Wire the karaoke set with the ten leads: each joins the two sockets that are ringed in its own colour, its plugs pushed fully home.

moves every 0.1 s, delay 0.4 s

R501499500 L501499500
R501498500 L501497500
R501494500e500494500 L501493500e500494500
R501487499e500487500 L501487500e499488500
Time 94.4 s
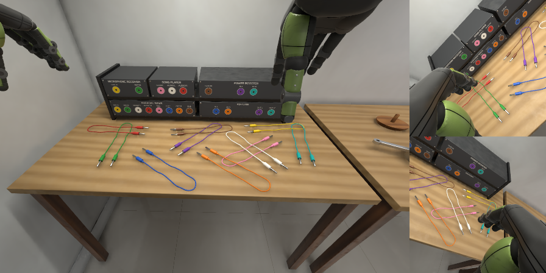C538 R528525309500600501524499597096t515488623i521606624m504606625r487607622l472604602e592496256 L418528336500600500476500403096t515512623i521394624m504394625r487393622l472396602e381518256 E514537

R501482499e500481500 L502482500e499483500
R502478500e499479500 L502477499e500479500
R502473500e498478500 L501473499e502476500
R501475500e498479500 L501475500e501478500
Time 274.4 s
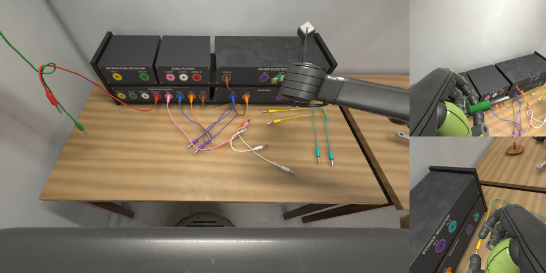C559 R561593359475566571597517517014t517527606i517568608m506544574r490540566l478539559e616559289 L410515335566575489483500401000t519463605i518443608m507455563r490457556l478458550e373529259 E500558

hold
hold
hold
hold
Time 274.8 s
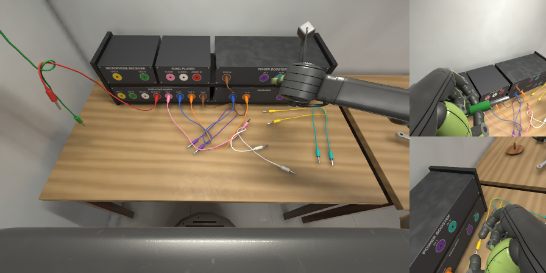C559 R561593359475566571597517517014t517527606i517568608m506544574r490540566l478539559e616559289 L410515335566575489483500401000t519463605i518443608m507455563r490457556l478458550e373529259 E500558

hold
hold
hold
hold
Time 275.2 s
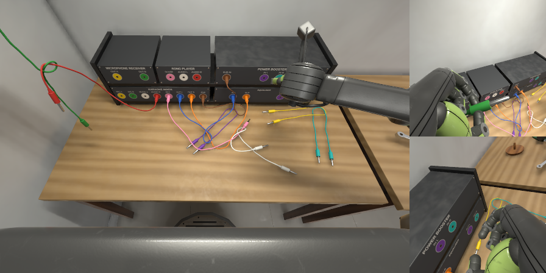C559 R561593359475566571597517517014t517527606i517568608m506544574r490540566l478539559e616559289 L410515335566575489483500401000t519463605i518443608m507455563r490457556l478458550e373529259 E500558

hold
hold
hold
hold
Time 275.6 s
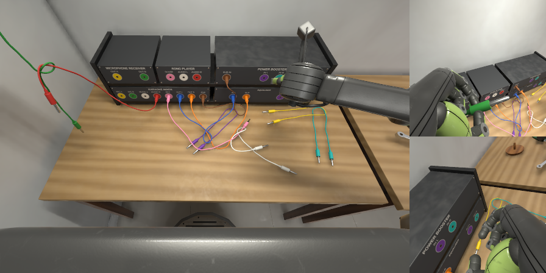C559 R561593359475566571597517517014t517527606i517568608m506544574r490540566l478539559e616559289 L410515335566575489483500401000t519463605i518443608m507455563r490457556l478458550e373529259 E500558

hold
hold
hold
hold
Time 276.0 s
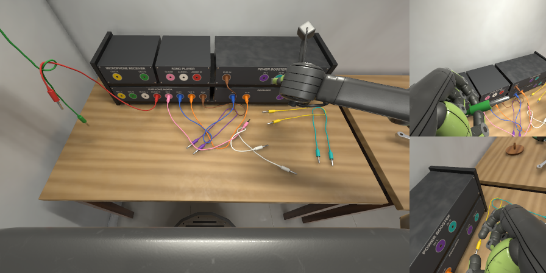C559 R561593359475566571597517517014t517527606i517568608m506544574r490540566l478539559e616559289 L410515335566575489483500401000t519463605i518443608m507455563r490457556l478458550e373529259 E500558

hold
hold
hold
hold
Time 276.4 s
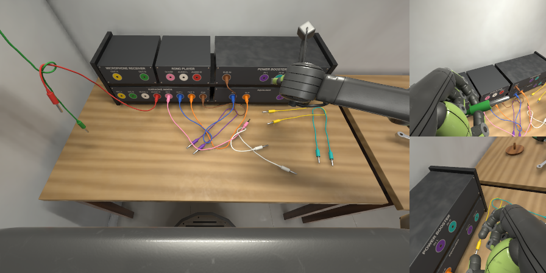C559 R561593359475566571597517517014t517527606i517568608m506544574r490540566l478539559e616559289 L410515335566575489483500401000t519463605i518443608m507455563r490457556l478458550e373529259 E500558

hold
hold
hold
hold
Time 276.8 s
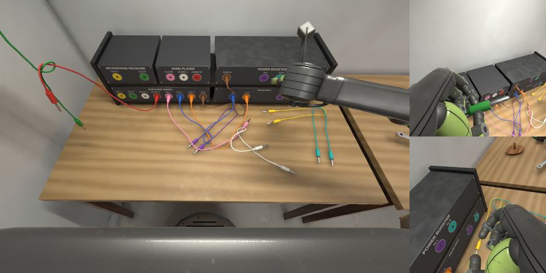C559 R561593359475566571597517517014t517527606i517568608m506544574r490540566l478539559e616559289 L410515335566575489483500401000t519463605i518443608m507455563r490457556l478458550e373529259 E500558

hold
hold
hold
hold
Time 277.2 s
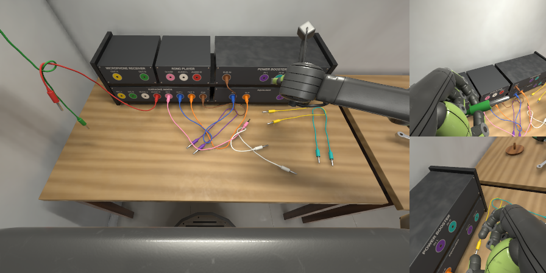C559 R561593359475566571597517517014t517527606i517568608m506544574r490540566l478539559e616559289 L410515335566575489483500401000t519463605i518443608m507455563r490457556l478458550e373529259 E500558

hold
hold
hold
hold
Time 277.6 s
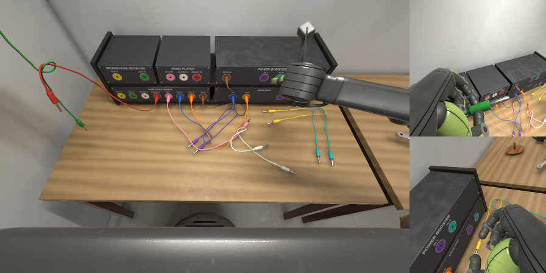C559 R561593359475566571597517517014t517527606i517568608m506544574r490540566l478539559e616559289 L410515335566575489483500401000t519463605i518443608m507455563r490457556l478458550e373529259 E500558

hold
hold
hold
hold
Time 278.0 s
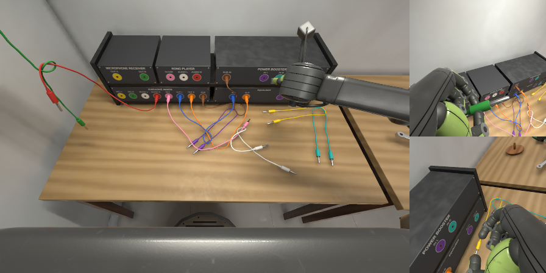C559 R561593359475566571597517517014t517527606i517568608m506544574r490540566l478539559e616559289 L410515335566575489483500401000t519463605i518443608m507455563r490457556l478458550e373529259 E500558

hold
hold
hold
hold
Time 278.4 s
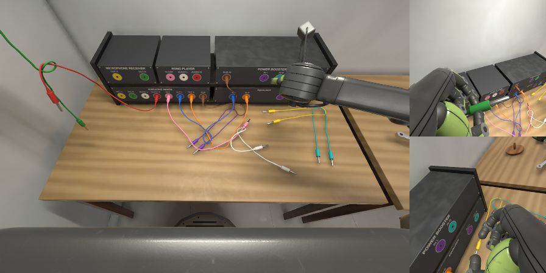C559 R561593359475566571597517517014t517527606i517568608m506544574r490540566l478539559e616559289 L410515335566575489483500401000t519463605i518443608m507455563r490457556l478458550e373529259 E500558

hold
hold
hold
hold
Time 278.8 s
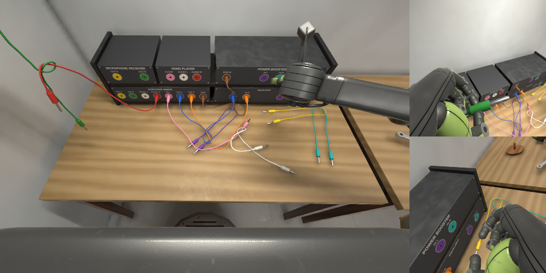C559 R561593359475566571597517517014t517527606i517568608m506544574r490540566l478539559e616559289 L410515335566575489483500401000t519463605i518443608m507455563r490457556l478458550e373529259 E500558

hold
hold
hold
L501501495500498499500
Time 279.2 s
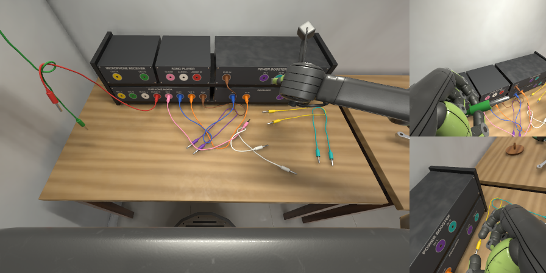C559 R561593359475566571597517517014t517527606i517568608m506544574r490540566l478539559e616559289 L410515335566575489483500401000t519463605i518443608m507455563r490457556l478458550e373529259 E500558

L500505490500495498500
L498509482500491498500
L497513476500487497500
L497516472500485496500
L498517472500486496500
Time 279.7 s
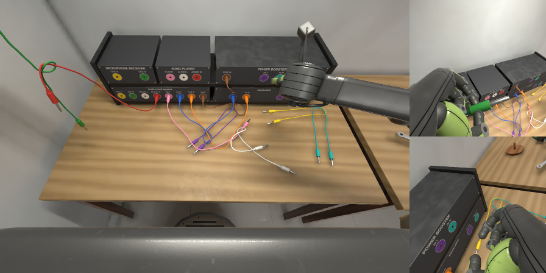C559 R561593359475566571597517517014t517527606i517568608m506544574r490540566l478539559e616559289 L410516334566574489484500401000t519463605i518443608m507455563r490457556l478458550e373530258 E500558

L502520477500488497500t503475483i508530474
L506524483499491499500t502477486i507528477
L511529490499495501500t501481489i506525481m500499498r499499499l500499499
L515532496499498503500t501484492i505522485r499499498
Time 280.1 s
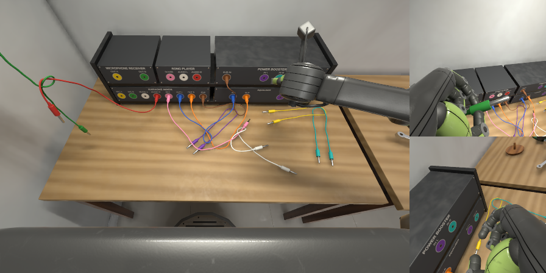C559 R561593359475566571597517517014t517527606i517568608m506544574r490540566l478539559e616559289 L408521326570571502502501400000t519463605i518443608m507455563r490457556l478458550e368541245 E500558

L517534498500500503500t500488494i504518488
L517534498500500503500t501486493m500501500r500500499l500501500e502514489
L517534498499500504500e502512492
L517534499499500504500t501484491i504516489m500501501r500500501l501501501e502509492
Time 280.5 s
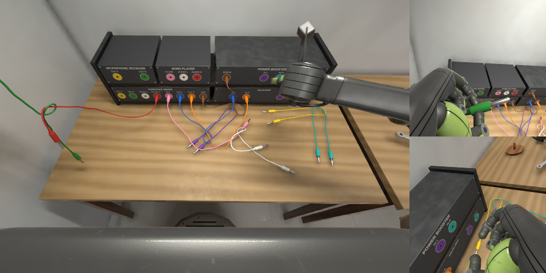C559 R561593359475566571597517517014t517527606i517568608m506544574r490540566l478539559e616559289 L410533319571569512516500401000t519464606i519444608m507455562r490457556l478458550e368552234 E500558

L517535499500500504500
L517535498500500503500
L517534498499500503500t501482490i504517489m500500501
L517534499499500504500t501484491i503516490
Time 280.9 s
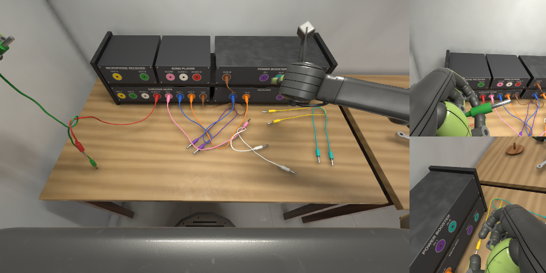C559 R561593359475566571597517517014t517527606i517568608m506544574r490540566l478539559e616559289 L417548319568573511516500401002t518467607i519446607m507455561r490456554l477458550e368558229 E500558

L517535499500499504500
L516535501500498503500t502482490i504517489e501501500
L511537507498493502500e499498505
L505539515497486502500e497490513
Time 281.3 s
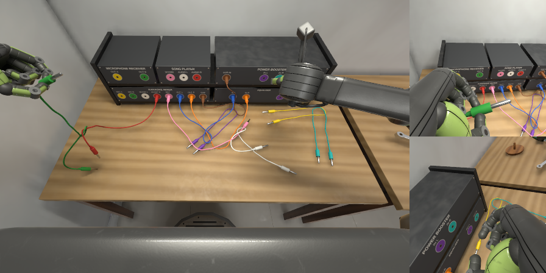C559 R561593359475566571597517517014t517527606i517568608m506544574r490540566l478539559e616559289 L424565319564576510516500401002t518467607i519445607m507455562r490456555l478458550e369560225 E500558

L499543524497479502500t502479487i505519486e496484524
L494545532496474502500t502476484i505522484
L491545535496471501500t503473481i506524481
L489546536496469501500t503471478i506525478
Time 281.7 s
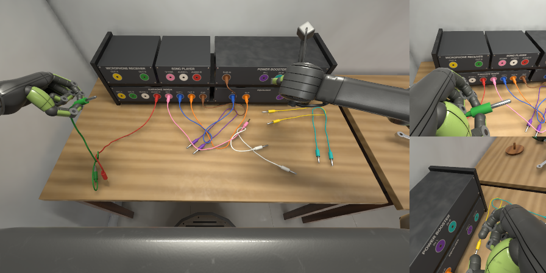C559 R561593359475566571597517517014t517527606i517568608m506544574r490540566l478539559e616559289 L430581320560579512521499402002t519467607i519445607m507455562r490456555l478458550e369560225 E500558

Re499500500 L489547537495468500500t504468475i507527475e512488571
L489546537496469500500
Re500500500 L490547536496469499500t504470476e524512565
L490546536496469499500
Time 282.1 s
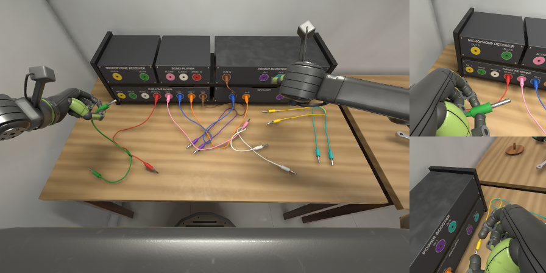C559 R561592359475566571597517517014t517527606i517568608m506544574r490540566l478539559e616559289 L428598332553581525549494413001t519467607i519446607m507455562r490456555l478458550e367551241 E500558

L493545536496469498500e533529553
L495543536497470498500
L497539534497475498500t504472479e536533537
L498529531498482498500e532530527
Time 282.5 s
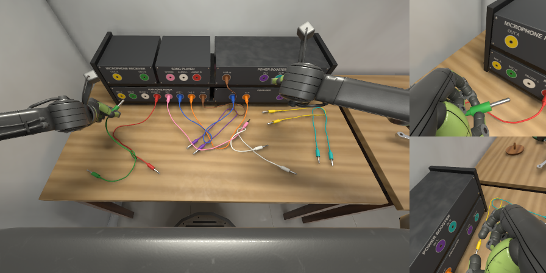C559 R561593359475566571597517517014t517527606i517568608m506544574r490540566l478539559e616559289 L423622350536583541585488449000t519465606i519444607m507455562r490456555l478458550e374550270 E500558

L499518521499489499500e523518518
L499507513500495500500
Lt503473480i507529476
L500498501t502477484i506526480m500499499r500500499
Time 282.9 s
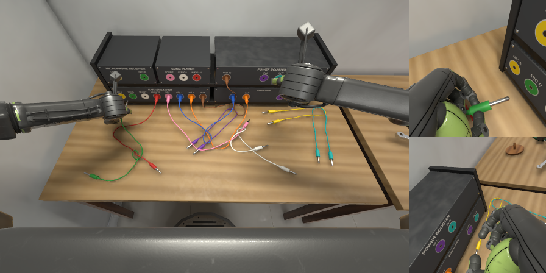C559 R561593358475566571597517517014t517527606i517568608m506544574r490540566l478539559e616559288 L420642366520585549598483489000t519464605i519443607m507455562r490456555l478458550e389563290 E500558

Lt501480488i505523484m500499498r500499498l500499499
Lt501484491i504520488
Lt501487492i504517490r500500499
L500499499t501486492m500501501l500500501
